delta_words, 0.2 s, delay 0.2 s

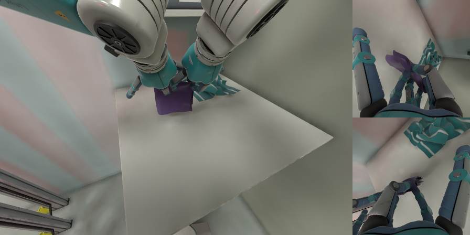R 42 149 316, -14 76 64, 39 64 -66, 1, tips 0 -6 122, 96 0 109, 0 9 122, -50 0 123. L -38 148 308, 4 71 70, -39 -64 66, 1, tips 0 5 122, 96 0 109, 0 -9 122, -46 0 124. Base. Head -6 42. Camera 296, 0 67 74, 100 0 0

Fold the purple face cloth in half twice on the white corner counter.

R right 0 close 1t500506496i500500500m500490495r499500500 L close 1t500495496i500500500m500509495r500500500 B500500500
